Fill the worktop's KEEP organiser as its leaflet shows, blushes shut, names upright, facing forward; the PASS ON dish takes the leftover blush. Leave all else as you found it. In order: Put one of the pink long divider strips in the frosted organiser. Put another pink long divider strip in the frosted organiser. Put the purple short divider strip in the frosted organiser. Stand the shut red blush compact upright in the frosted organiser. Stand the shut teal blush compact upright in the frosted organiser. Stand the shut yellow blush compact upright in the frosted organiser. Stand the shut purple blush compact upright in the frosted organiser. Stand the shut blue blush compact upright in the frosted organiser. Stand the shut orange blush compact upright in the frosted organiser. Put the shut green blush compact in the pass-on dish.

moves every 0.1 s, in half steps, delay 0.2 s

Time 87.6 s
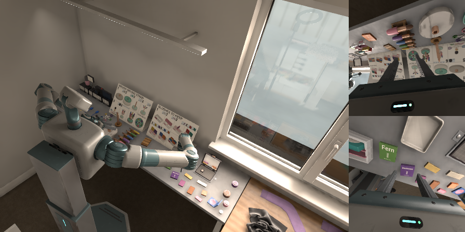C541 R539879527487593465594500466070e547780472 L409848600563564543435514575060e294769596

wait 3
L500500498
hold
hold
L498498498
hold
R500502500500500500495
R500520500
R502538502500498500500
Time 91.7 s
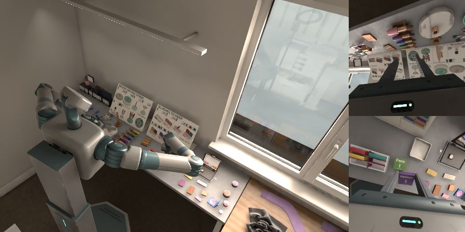C541 R528866537516598510590489458057e551775457 L409848600563564543435514575060e294769597

R448474539560506473500
R448478539562504473500
R446484538562504473500
R446492537562504475500
R447502533560502475500
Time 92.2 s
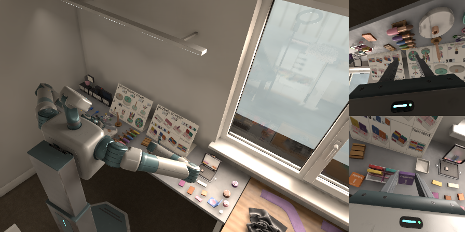C541 R516860546538578550586491449057e548787454 L409848600563564543435514575060e294769597

R452510527553500478500
R459512521544500482500
R475508512527500489500
hold
hold
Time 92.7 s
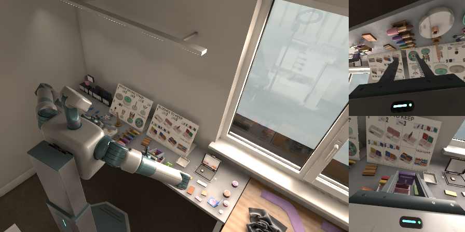C541 R505861554550543576584499445057e537808455 L409848600563564543435514575060e294769597

hold
hold
R498498498
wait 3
R498516498e499500506
R499532496500500502500
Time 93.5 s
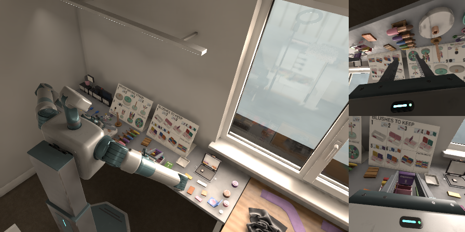C541 R504861554551538577584499445057e535810455 L409848600563564543435514575060e294769597

R499538496
R499534496
R500530498
R500530498
R503528496
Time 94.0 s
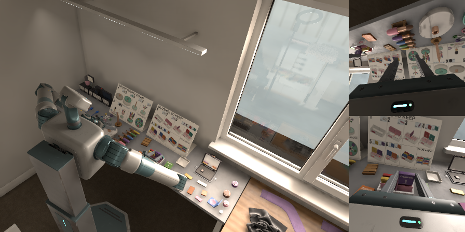C541 R503868554550538577584500445057e533812455 L409848600563564543435514575060e294769597

R501524496
R501522496
R500520498
R500520498
R498520498
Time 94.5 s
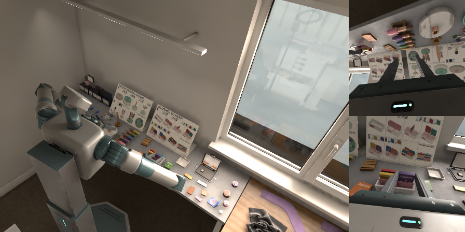C541 R504875554550538577584500445057e532814455 L409848600563564543435514575060e294769597

R498514498
hold
hold
hold
R500498498500500500510
R500498498500500500503
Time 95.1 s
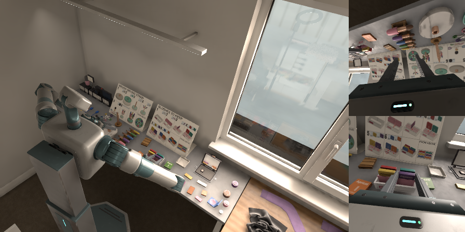C541 R504878554550538577584500445057e530816455 L409848600563564543435514575060e294769597

R500484498
R500460500
R507442493501502504500e525472497
R522438482500504510500
R546448462498508520500
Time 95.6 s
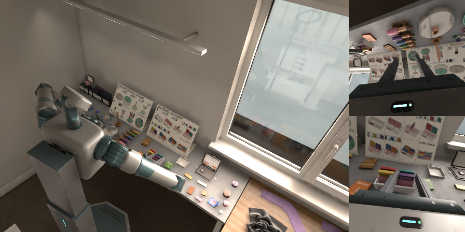C541 R504875554550539577584500445060e531815454 L409848600563564543435514575060e294769597

R572464441498514534500
R592480426498518542500
R601488420497522546500
R603490418495522546500
R603490418493524546500
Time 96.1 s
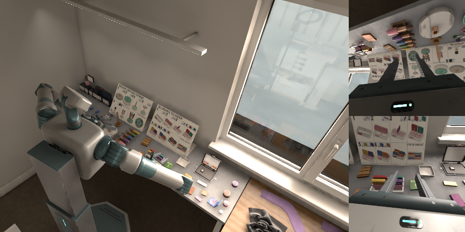C541 R518865543547551572576518437060e544796438 L409848600563564543435514575060e294769597

R602492416494526544500
R600494415492528543500
R600496415492530543500
R602496416490532541500
R602496414491534539500
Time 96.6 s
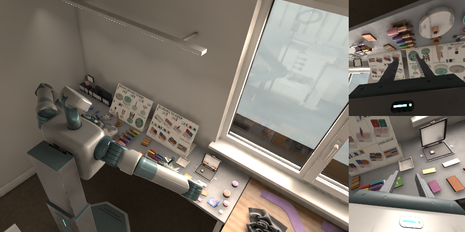C541 R541864524539570560552537423060e548771417 L409848600563564543435513575060e294769597

R602496414489534539500
R600496415489536537500
R600496415487536536500
R600496415487538534500
R600496415485538534500
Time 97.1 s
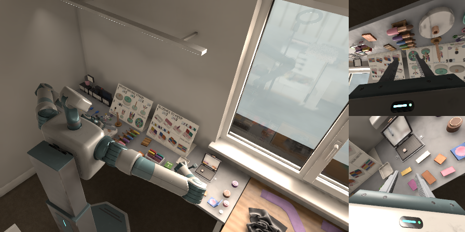C541 R563864506530583546520542411060e547757406 L409848600563564543435513575060e294769597

R598498415484540532500
R598498413482540529500
R596500415483542527500
R596500415483542527500
R595502416481542525500
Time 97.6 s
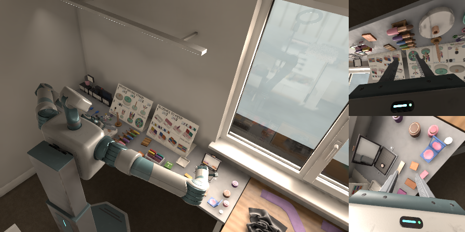C541 R589864484518595526478530407060e546752403 L409848600563564543435513575060e294769597

R598502415479542523500
R593508418478542520500e520538565
R584514422477540516500
R574522435479534512500
R547540456486522508500
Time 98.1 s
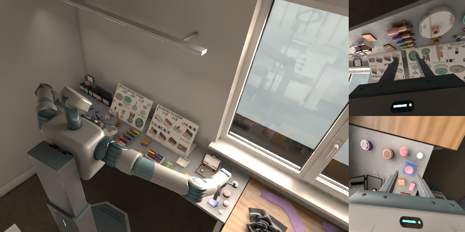C541 R609865467505599510448511416060e549758411 L410848600563564543435513575060e294769597

R521554476
R504542491496504499500
hold
hold
hold
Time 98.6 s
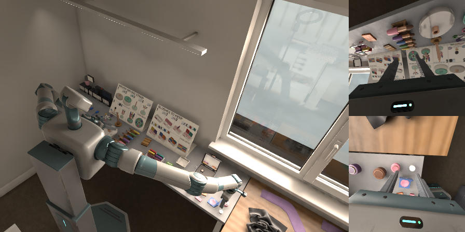C541 R619874458499600501434500425060e551768424 L410848600563564543435513575060e294769597

hold
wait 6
R496496499
hold
hold
R496498499500500500462
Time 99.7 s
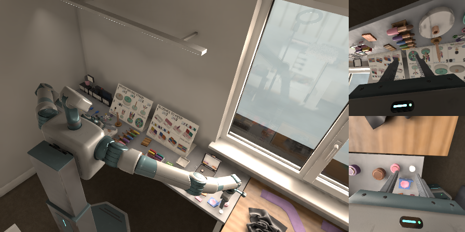C541 R619875458500600500434500425060e551768424 L410848600563564543435513575060e294769597

R494512501
R491528502498502500500
R491538504
R488536508
R479516516500502498500
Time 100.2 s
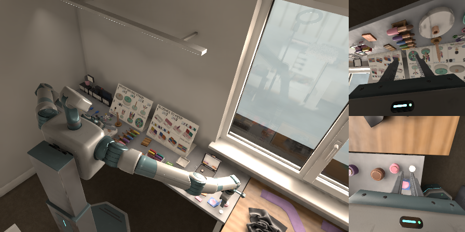C541 R618879458500600500433499425022e551771426 L409848600563564543435513575060e294769597

R469494525
R464480528
R459480531
R459490533
R459502535
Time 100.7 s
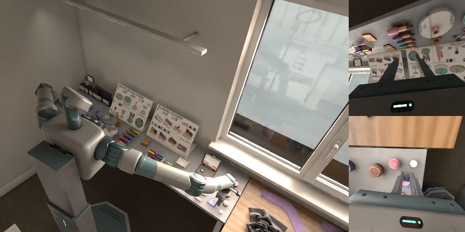C541 R612880464501600500433500426022e551768423 L409848600563564543435513575060e294769597

R461514533
R466522528
R469530523
R476534518
R483532513
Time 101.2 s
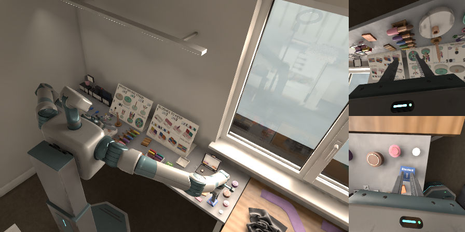C541 R605882470500600500433500426022e551768423 L410848600563564543435513575060e294769597

R491526506
R493516503
hold
hold
R508486491500500500540
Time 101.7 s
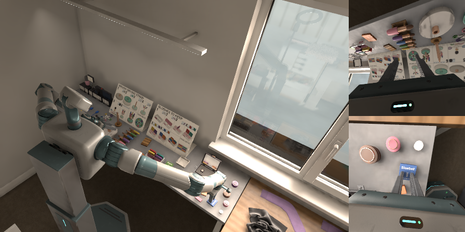C541 R603889473500600500433500426022e550772426 L409848600563564543435513575060e294769597

R518476483500500500540
R530474471500500500540
R533484466500500500520
R523492474
R510496488
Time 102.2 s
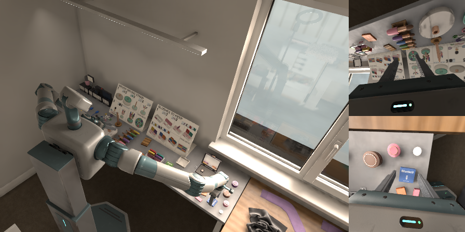C541 R606886469500600500433500426083e550771425 L410848600563564543435513575060e294769597

hold
hold
hold
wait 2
R498508500e501502515
R496520501
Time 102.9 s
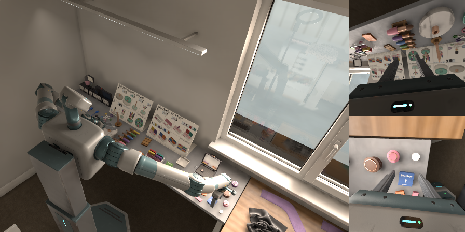C541 R609886467500600500433500426082e550772425 L409848600563564543435513575060e294769597

R493528503
R492528500
R496518501
hold
R498498500
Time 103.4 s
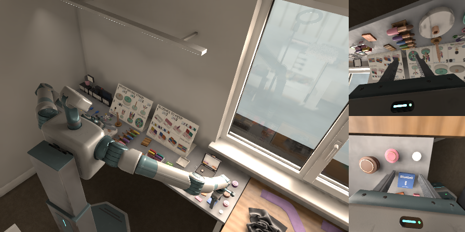C541 R608891467500600500433500426082e550774428 L410848600563564543435513575060e294769597

hold
hold
R498498500500500500460
R498498500500500500460
R496498499500500500460
R496496499500500500490
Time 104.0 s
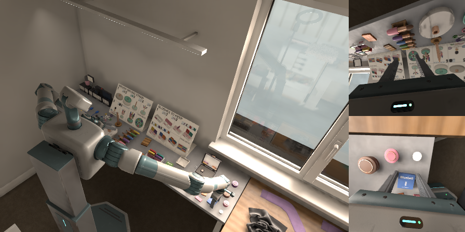C541 R608892468500600500433500426057e550775429 L409848600563564543435513575060e294769597

R498484500500500500490
R498464500500500500490
R496444501502498498500
R489434506502496498500
R470438519507488493500
R443452544516478489500
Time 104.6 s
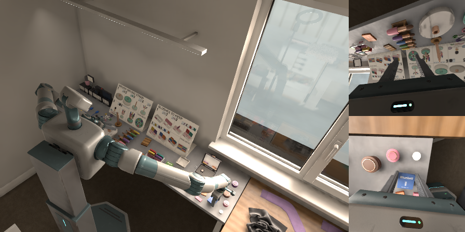C541 R608887468500600500433500426057e551772426 L410848600563564543435513575060e294769597

R419464562524468482500
R403468573528462479500
R397468578529460475500
R395470580528460473500
R397472578526460472500
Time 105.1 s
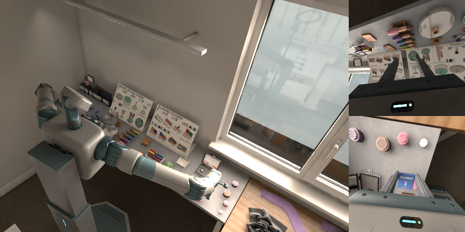C541 R596877478510599513448516416057e549760412 L409848600563564543435513575060e294769597

R398472576524462472500
R403474573522464472500
R405476569520466469500
R407476570519466467500
R404474573519466463500
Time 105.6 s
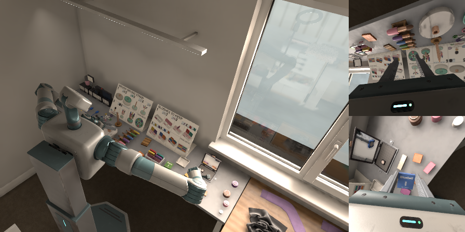C541 R571870497526589538485542411057e547757406 L409848600563564543435513575060e294769597

R400474576520466461500
R397472578518468457500e506558542
R397472580519470455500
R397470580519472453500
R395472578517474452500
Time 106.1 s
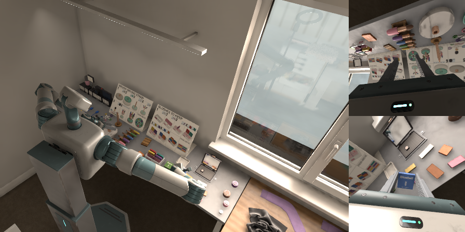C541 R552866512537575555519552417057e548764410 L409848600563564543435513575060e294769597

R394472575515476452500
R394472575514478450500e478614583
R394474575512480447500e470616592
R394476573512482447500e459616596
R394478573512484447500e447614596
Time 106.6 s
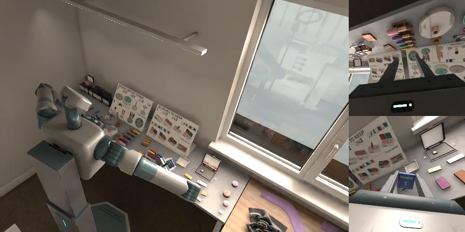C541 R528860530547551572554547431057e546786425 L409848600563564543435513575060e294769597

R393478571513486445500e438610598
R393480571511488445500e430604601
R393482571511492445500e424594601
R395492568510494447500e416586598
R405504561509496451500e416574590
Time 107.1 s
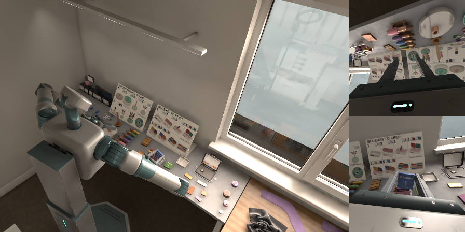C541 R502855549554520582579520443057e530816452 L409848600563564543435513575060e294769597

R433528540506498467500
R466546520
R489540504499498496500
hold
hold
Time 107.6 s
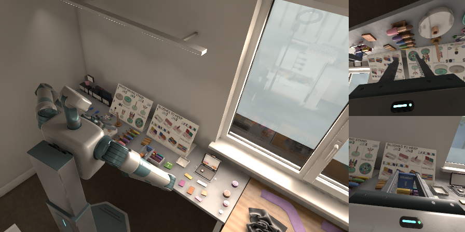C541 R486858560555500583583500445057e517827464 L409848600563564543435514575060e294769597

hold
hold
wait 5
R501500496
R503500496
R503502496
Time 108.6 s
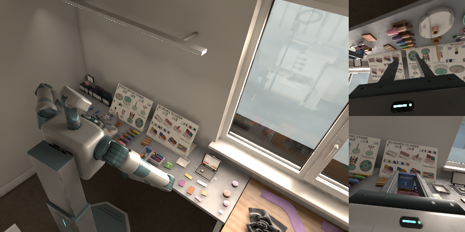C541 R486861560554501584584500446057e517828464 L409848600563564543435514575060e294769597

hold
hold
hold
R500514498502502498500
R500530498
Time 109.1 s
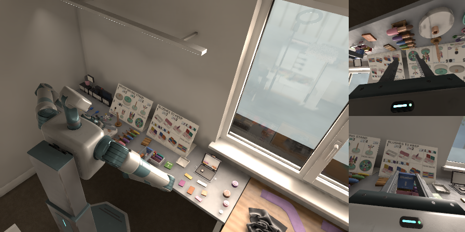C541 R487862560554501584584500446057e517828464 L409848600563564543435514575060e294769597

R500538498
R500534498
R500530498
R500528498e490504508
R500526500
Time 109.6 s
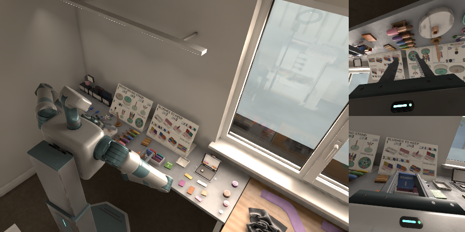C541 R487868560555499583583500445057e514830464 L409848600563564543435514575060e294769597

R498524500
R498524500
R498522498
R498522498
R500520498
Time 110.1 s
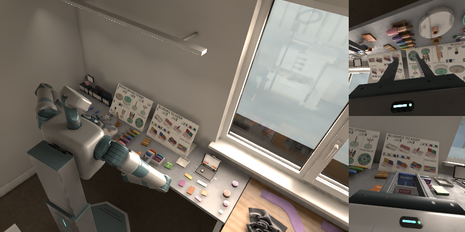C541 R486875560555499583583500445057e511832465 L409848600563564543435514575060e294769597

R500514498
hold
hold
hold
R500498498500500500510
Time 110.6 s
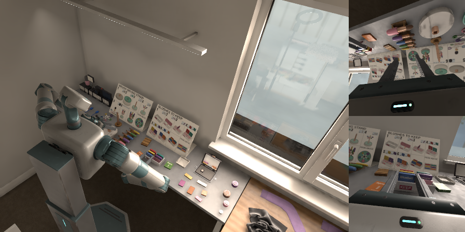C541 R486878560555500583583500445057e509833465 L409848600563564543435514575060e294769597

R500498498500500500503
R500494498
R500474498
R500452498
R498438502495500503500
R495434505490500508500e533474506
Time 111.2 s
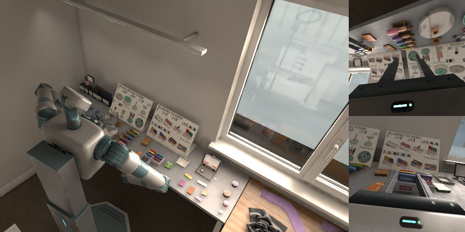C541 R486876560555500583583500445060e511832464 L409848600563564543435514575060e294769597

R490444510476500520500e536468513
R485460515464502530500e535466521
R480476519456502536500
R476486518452502540500
R474498517452502540500
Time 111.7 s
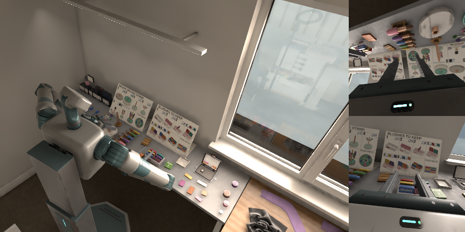C541 R484864563554522581583502444060e518826467 L409848600563564543435514575060e294769597

R473504515452502540500
R473512513450502539500
R471514513450504539500
R471518513450504539500
R469522510450504539500
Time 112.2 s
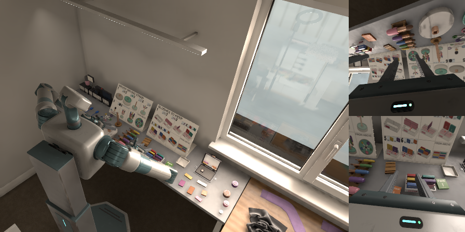C541 R479865567542565563580505441060e520820478 L409848600563564543435514575060e294769597

R470526507448504539500
R470530507448506537500
R468538506448506537500
R468544506449506535500
R473544505455506532500
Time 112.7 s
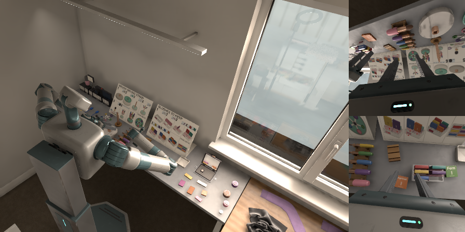C541 R473870569522592533577504436060e518817488 L409848600563564543435514575060e294769597

R477538504465504526500
R486526499479502516500
hold
hold
hold
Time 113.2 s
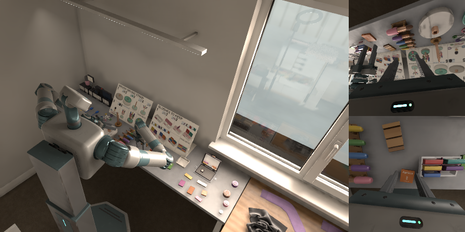C541 R467880571501600500574500433060e512816499 L409848600563564543435514575060e294769597

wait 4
R500498498
hold
hold
R502518498500502500514
R504538499
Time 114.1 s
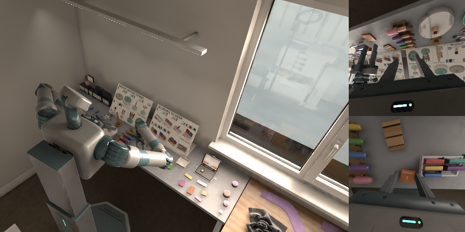C541 R467880571500600500574500433060e512816499 L409848600563564543435514575060e294769597

R504548499
R502542500500502500500
R502536498
R500532498
R501520496
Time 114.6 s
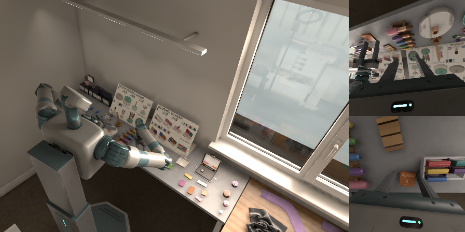C541 R468888572500600500573499432074e510819498 L409848600563564543435514575060e294769597

hold
R500500498
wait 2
R500498498500500500460
R500498498500500500460
R500498498500500502460
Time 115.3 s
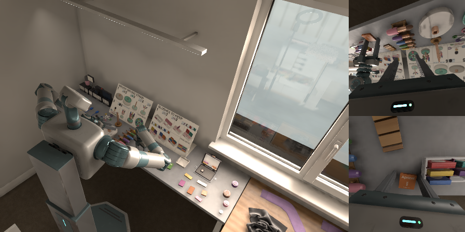C541 R468892571501600500573499431074e509820497 L409848600563564543435514575060e294769597

R500498498500500500490
R500484498500500500490
R500458498502500500490
R500430498
R503410496
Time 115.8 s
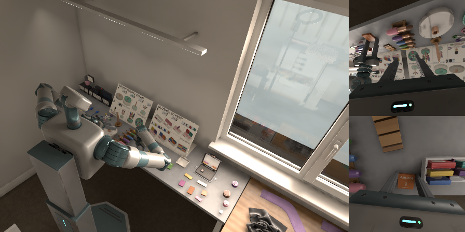C541 R468891571500600499573499431058e509820497 L409848600563564543435514575060e294769597

R509404494505500497500
R519412487514498489500
R532428482528496479500
R543444478543494469500
R548456475550494465500
